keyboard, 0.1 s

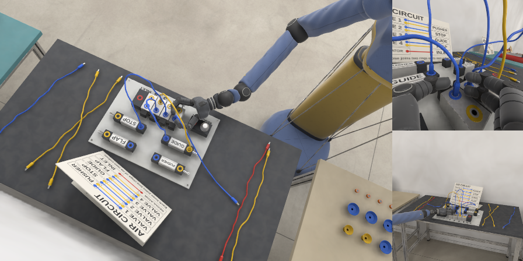R 14 1174 465, -93 14 -34, -36 -9 93, 27, tips 0 -26 159, 15 24 160, -15 24 160. Base. Camera 1251, 10 94 32, 99 -10 0

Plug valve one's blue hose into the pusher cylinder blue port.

> d2 r2 w1 x1 thumb 0 -1 0
